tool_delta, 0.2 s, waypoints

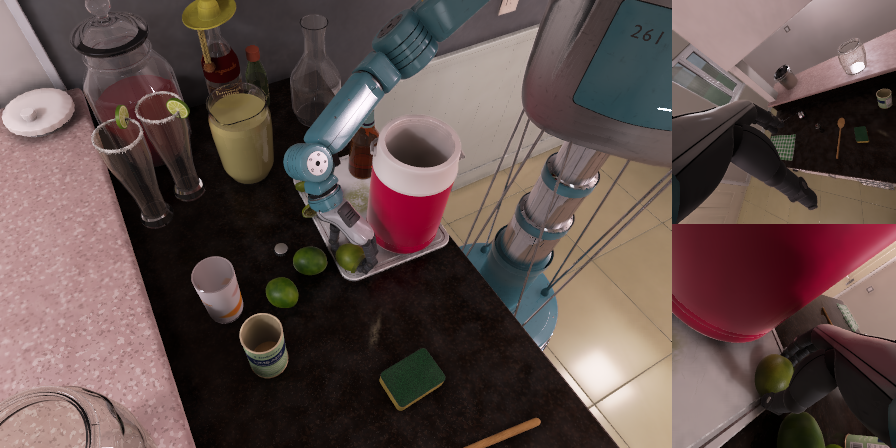R 40 783 489, -7 99 -8, 81 1 -58, 53, tips 15 12 124, 21 80 125, 3 80 125. L 407 105 383, 0 100 0, 40 0 92, 96, tips 15 12 123, 21 -106 124, 4 -106 125. Camera 808, 1 81 58, 100 -2 0

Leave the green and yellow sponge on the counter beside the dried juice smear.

R506506499500500500485t501512499i500494499m500497499 L500500500
